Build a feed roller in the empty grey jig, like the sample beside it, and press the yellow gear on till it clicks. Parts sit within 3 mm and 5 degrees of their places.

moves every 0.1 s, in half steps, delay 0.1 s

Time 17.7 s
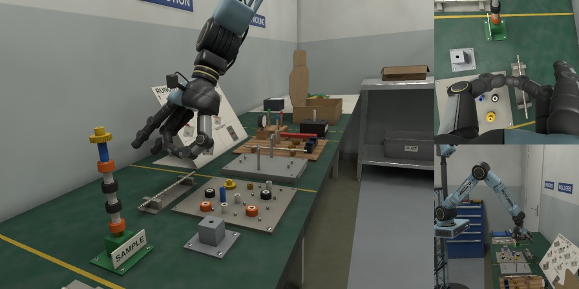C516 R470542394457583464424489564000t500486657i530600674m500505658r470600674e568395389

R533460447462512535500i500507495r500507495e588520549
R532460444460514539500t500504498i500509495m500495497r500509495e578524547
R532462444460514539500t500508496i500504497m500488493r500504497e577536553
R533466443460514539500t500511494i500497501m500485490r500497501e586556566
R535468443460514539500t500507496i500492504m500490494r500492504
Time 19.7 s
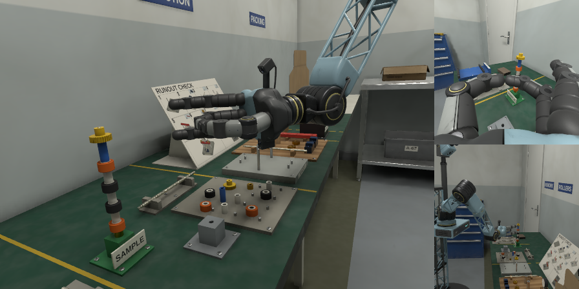C516 R487520363413500451451500587000t500484657i530600674m500507659r470600674e614428422

R497502503502500496500t500508497m500489494
R490506513509496491500t500494509i500507495m500506508r500507495
R482512525519492482500t500476516i500515490m500529517r500515490
R473518540529488471500t500465517i500516489m500541517r500516489e456414451
R467522549535486463500t500469512i500512490m500535511r500512490
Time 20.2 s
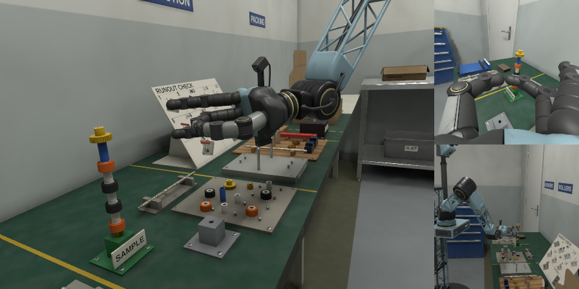C516 R485522365414508449449498586009t500480663i530612667m500512666r470612667e610422419

R464524554538486460500t500481505m500522505
R461524552540486461500t500492502m500509502
R461522552539486463500e410424423
R462522553539486463500e422444436
R465522552539486463500e427460443
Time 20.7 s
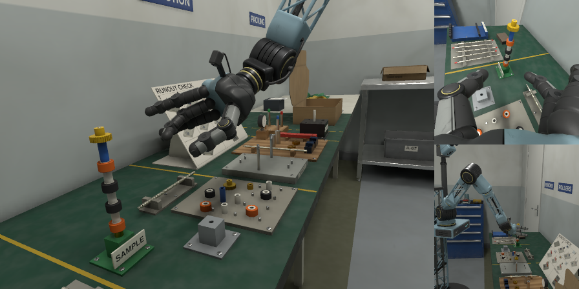C516 R477529378431550448436490576076t500449676i530624657m500549678r470624657e590399401

R466522550537486462500m500499500e420468444
R465522548536488464500e414476443
R464522545536488464500e409482443
R467522544536486464500e408492447
R467522544536486464500e407500449
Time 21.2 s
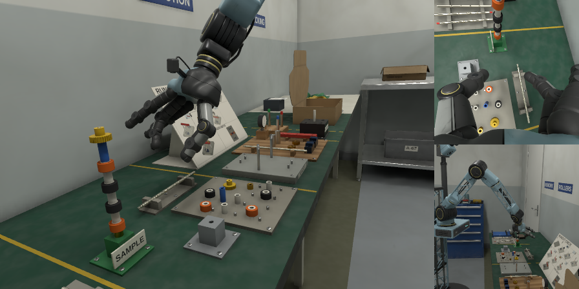C516 R467536393461585465423491563075t500450675i530624657m500548678r470624657e566393386

R468524545536486466500e407510453
R468528547536486464500e404520456
R465528548539486463500e402532459
R471524539535488468500e415532461
R481518527524492476500
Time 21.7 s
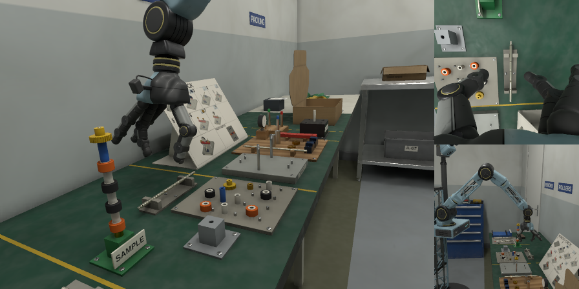C516 R460542404489599488414497552075t500450675i530624657m500548678r470624657e547397378

R493510515515496487500
hold
hold
R503502499
hold
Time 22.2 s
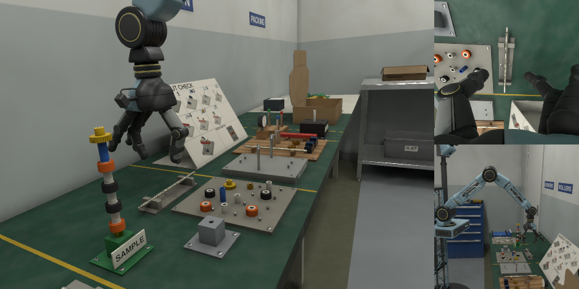C516 R457544409500600500412500548075t500450675i530624657m500548678r470624657e538400373

hold
hold
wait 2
R503516503t500504496m500497499
R505534509t500507493m500495495
R509554515t500506493m500494493
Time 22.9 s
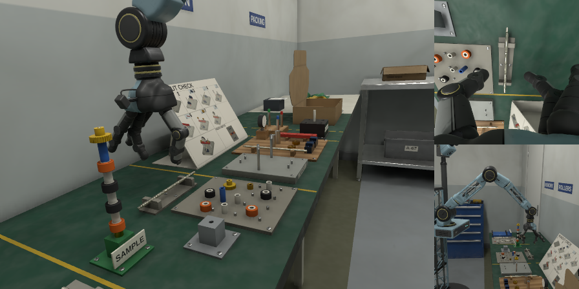C516 R457546409500600500412500548073t500451675i530624657m500547678r470624657e538401373

R508562517t500505492m500495492
R509566515t500504493m500496493
R507564514t500503494m500496492
R507558510m500496493
R504550506t500501498m500496494
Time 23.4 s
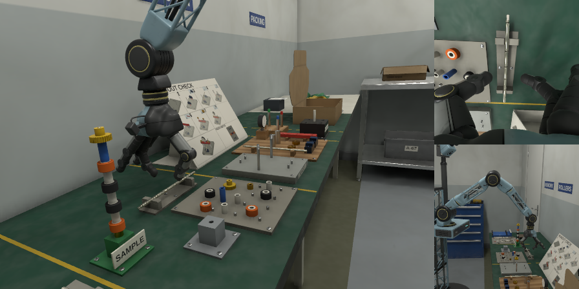C516 R459561412501600500412501548055t500460664i530624657m500538666r470624657e533409379

R504542502500498500500t500501497m500495496
R502530501t500502496m500496498
R500516500t500503497m500496499
R500504500t500503499m500495500
R500500500t500503500m500495500
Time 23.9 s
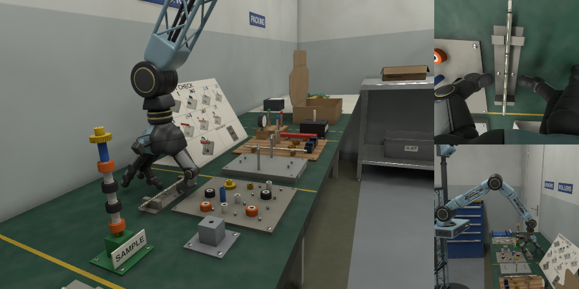C516 R460571413501600499412501547045t500463657i530624657m500532660r470624657e530415381

Rt500503501m500495500
Rm500495500
Rt500505500m500495500
Rt500506500m500495500
Rm500495500
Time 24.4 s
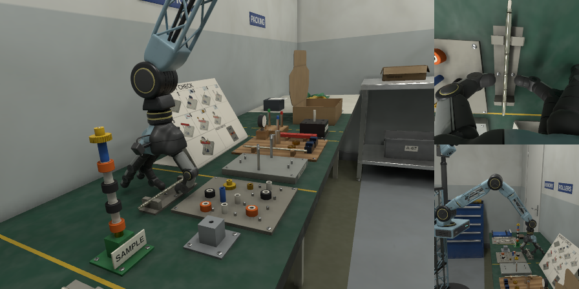C516 R460571413501600500412501547032t500468658i530624657m500523660r470624657e530415381

Rt500504500m500495500
Rt500504500m500495500
Rt500504500m500495500
Rt500505500m500495500
Rt500505499m500495500
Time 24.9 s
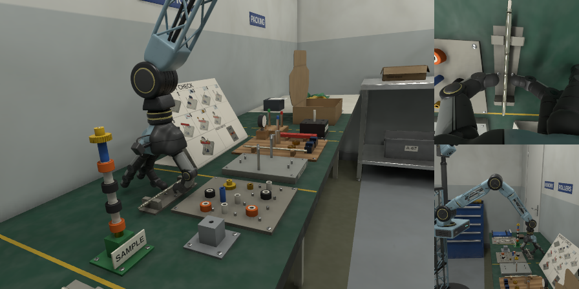C516 R460571413501600500412501547020t500474658i530624657m500517660r470624657e530415381

Rt500505499m500495500
Rt500505499m500495500
Rt500505500m500495500
Rt500504500m500500501
Rt500505500m500501500
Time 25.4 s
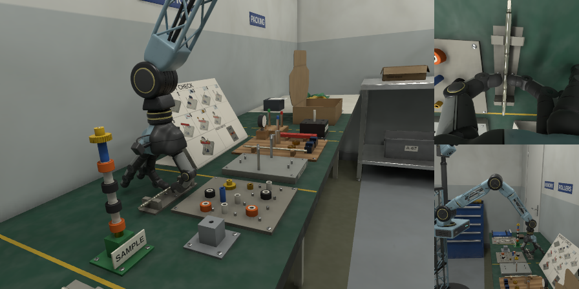C516 R460571413501600500412501547007t500480658i530624657m500510660r470624657e530415381

Rt500505500
Rt500503498i500498502m500492496r500498502
Rt500506496i500495505m500484491r500495505
Rt500509493i500493506m500479487r500493506
Ri500492506r500492506
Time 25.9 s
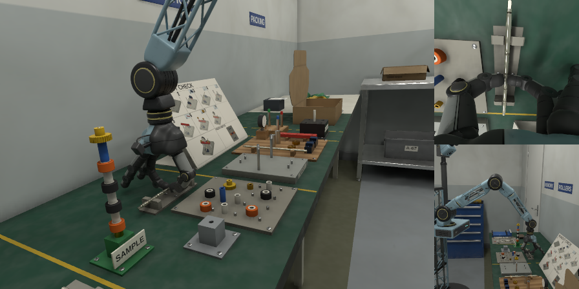C516 R460571413501600500412501547002t500484658i530622659m500509660r470622659e530415381

Rt500511494i500492506m500481489r500492506
Ri500492506r500492506
R500490500i500492505r500492505
R500480500i500492505r500492505
R503462499i500492505r500492505
